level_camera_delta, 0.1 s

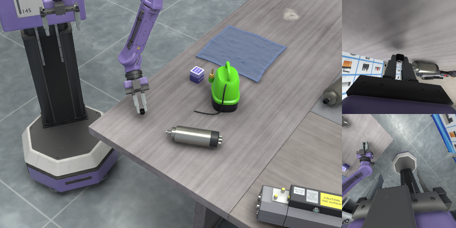R -353 851 1284, 0 100 0, -95 0 -31, 94. L -95 1218 1271, 24 68 -70, 97 -12 22, 18. Camera 2007, 1 70 72, 100 -2 0

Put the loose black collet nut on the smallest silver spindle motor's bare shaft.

R500500500 L509500485508515482482
